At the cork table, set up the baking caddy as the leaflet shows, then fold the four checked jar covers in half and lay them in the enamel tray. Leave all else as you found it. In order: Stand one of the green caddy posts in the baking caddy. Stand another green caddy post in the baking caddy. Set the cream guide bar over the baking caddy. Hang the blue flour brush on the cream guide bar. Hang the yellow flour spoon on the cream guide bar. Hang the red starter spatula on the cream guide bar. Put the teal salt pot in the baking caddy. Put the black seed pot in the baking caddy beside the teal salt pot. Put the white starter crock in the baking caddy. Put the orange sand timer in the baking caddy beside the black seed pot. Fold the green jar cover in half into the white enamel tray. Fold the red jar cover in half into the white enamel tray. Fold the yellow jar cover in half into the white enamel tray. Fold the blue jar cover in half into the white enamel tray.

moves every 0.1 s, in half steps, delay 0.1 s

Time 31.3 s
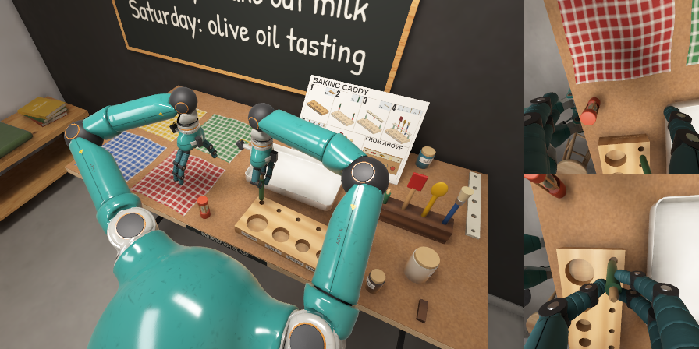C546 R501671410500600500546500589005t500487645i512512647m488507646e553615358 L449668424500600500564500577126t500575645i512426647m488426647e378633415

Ri500480490
hold
R500502500
R501504502
R501510502502500499500
R500516500
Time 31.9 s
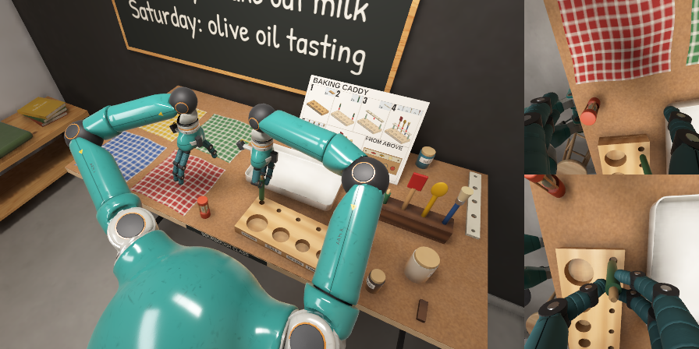C546 R501672411500600501546500589005t500487645i512512647m488507646e553615358 L449668424500600500564500577126t500575645i512426647m488426647e378633415

R500520500502500499500
R501518502
R501512502
R500508500
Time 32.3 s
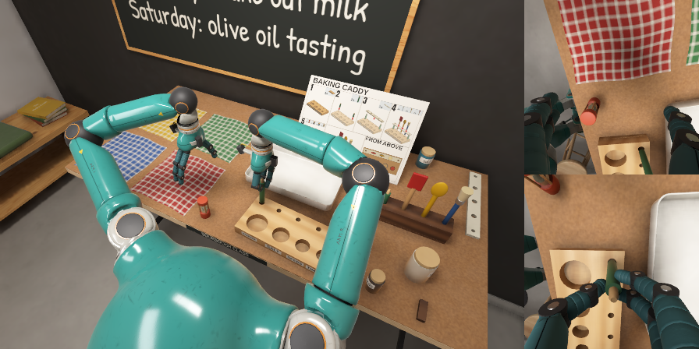C546 R501675411500600501546499589005t500487645i512512647m488507646e554617359 L449668424500600500564500577126t500575645i512426647m488426647e378633415

R500504500503500500500
hold
R500498500500500500500
hold
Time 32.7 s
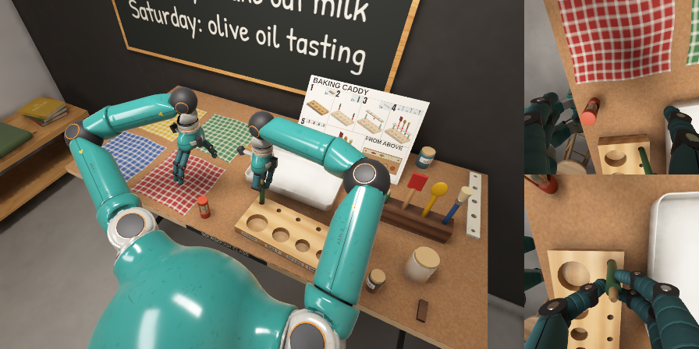C546 R501676411500600502546498589005t500487645i512512647m488507646e554617358 L449668424500600500564500577126t500575645i512426647m488426647e378633415

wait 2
R500502500
R497504500
R497504500
R500506500m500493497
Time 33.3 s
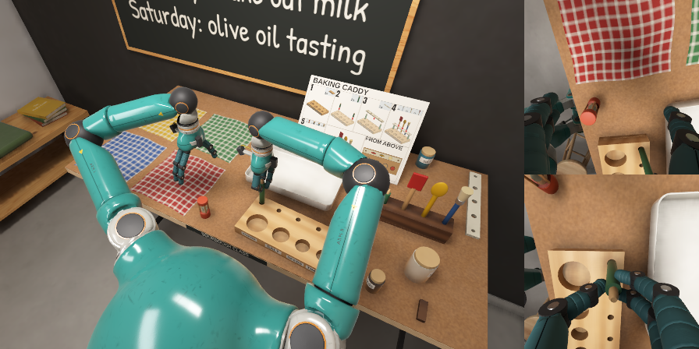C546 R501676411500600502546498589005t500487645i512512647m488507646e554617359 L449668424500600500564500577126t500575645i512426647m488426647e378633415

R500508500
R500508500
R500506500
R500504500
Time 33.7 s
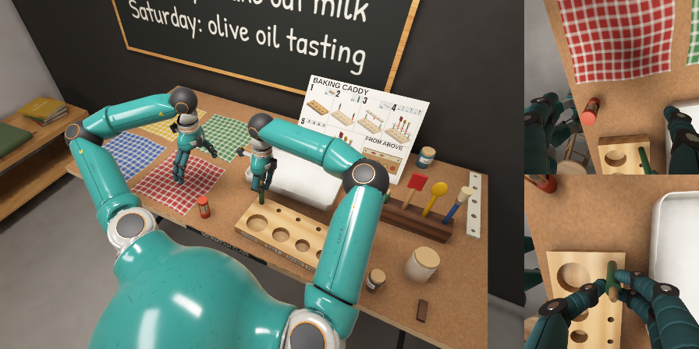C546 R501678411500600502546498589005t500487645i512512647m488507646e554618359 L449668424500600500564500577126t500575645i512426647m488426647e378633415

R500504500
hold
hold
hold
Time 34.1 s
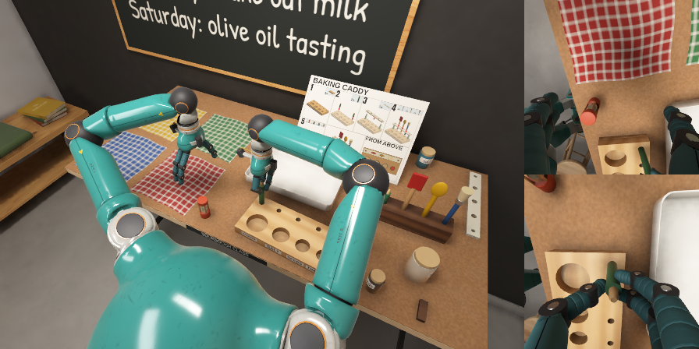C546 R501679411500600502546498589005t500487645i512512647m488507646e555618359 L449668424500600500564500577126t500575645i512426647m488426647e378633415

R500502500i500479489
R500504500
R500508500
R500510500
R500512500
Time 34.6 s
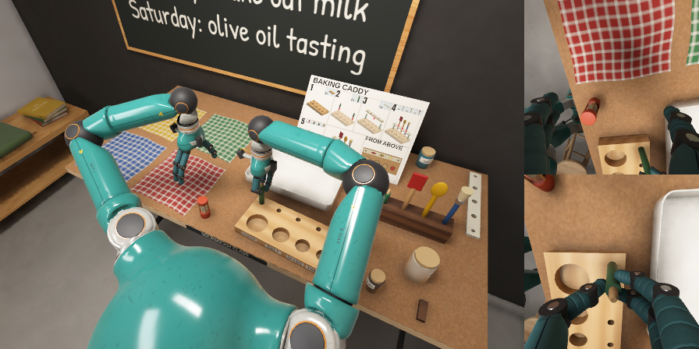C546 R501680411501600502546498589005t500487645i512511646m488507646e555619359 L449668424500600500564500577126t500575645i512426647m488426647e378633415

R500512500
R499510498
R499510498
R500508500
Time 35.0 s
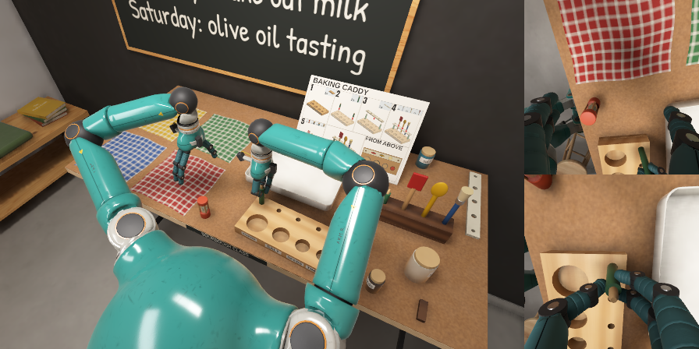C546 R501682411501600502546498589005t500487645i512511646m488507646e555620360 L449668424500600500564500577126t500575645i512426647m488426647e378633415

R500510500t500522488i500477488m500492497
Rt500524486i500475486m500490496
Rt500526485i500473485m500487495
hold
Ri500472485
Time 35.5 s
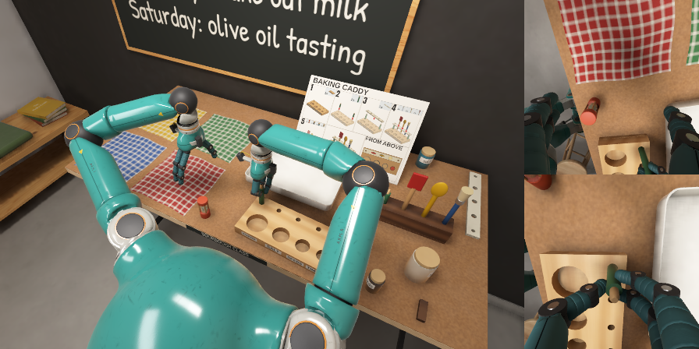C546 R501682411500600503546497589004t500488644i512512646m488506646e555620360 L449668424500600500564500577126t500575645i512426647m488426647e378633415

Rm500488495
R502510499
R502512499
R502514499
R500516500
R501520502
R503522500
Rt500525486i500477489m500482490
R502524499
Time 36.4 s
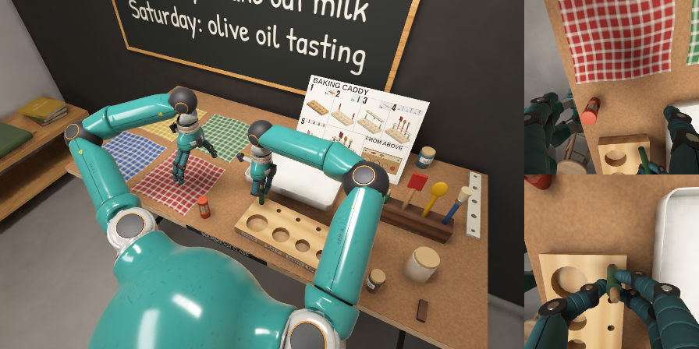C546 R501683411500600503546497589004t500488644i512512646m488506646e555620360 L449668424500600500564500577126t500575645i512426647m488426647e378633415

hold
hold
R501524502
R501526502
R501528502
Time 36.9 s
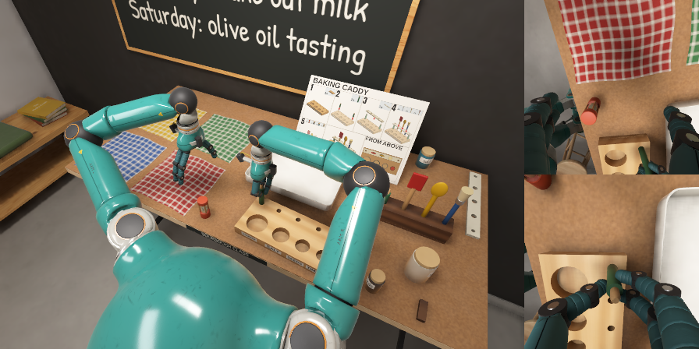C546 R501683411500600503546497589003t500489643i512512646m488506645e555620360 L449668424500600500564500577126t500575645i512426647m488426647e378633415

R503530500
R503532500e499508506
R501534502e498506504
R500524500t500522488i500471487m500495498
hold
